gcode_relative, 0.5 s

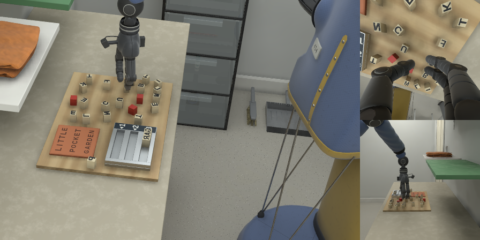R 697 -211 81, 1 0 -100, 5 -100 0, 24, tips 0 -24 176, 15 23 178, -15 23 178. Base. Camera 955 1358 1148, -22 -76 -61, -97 21 9

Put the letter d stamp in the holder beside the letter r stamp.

G91 G1 X2.1 Y-31.4 Z-8.8 A-0.2 B0.1 C16.9 S24.2
